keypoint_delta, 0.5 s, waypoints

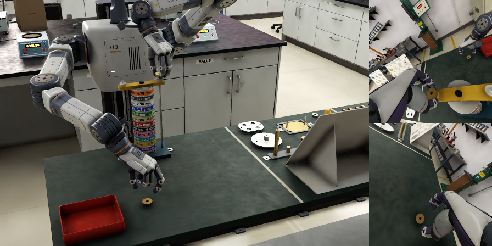R -126 729 1071, 0 100 0, 98 0 -20, 51, tips 15 14 125, 23 81 126, 6 79 126, -10 40 66, -21 39 60. L -94 482 1406, 0 100 0, -69 0 72, 23, tips 15 -26 124, 24 -64 125, 6 -65 125, -10 -43 56, -22 -42 51. Base. Camera 800, 0 43 90, 100 1 0

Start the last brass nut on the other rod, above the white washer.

R500501500512499497489499502t500506499i500495500m500497499r500500499l500500499 L500503500510499490490499511t501486497i499506498m499507497r500500500l501501501 B500500500
